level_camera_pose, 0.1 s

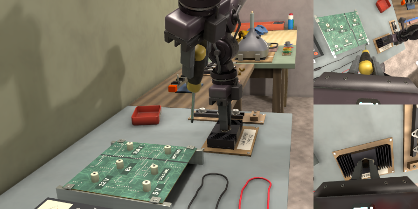R 164 349 891, 2 100 5, 49 -5 87, 18. L 60 123 613, -3 87 50, 72 -33 61, 30. Base. Camera 397, -2 30 95, 100 8 0
R541587473502600505549495587018 L515531403497587550572467561030 B500500500

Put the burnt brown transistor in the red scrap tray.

R541587472507599512549486586000 L515531403497586550572467561000
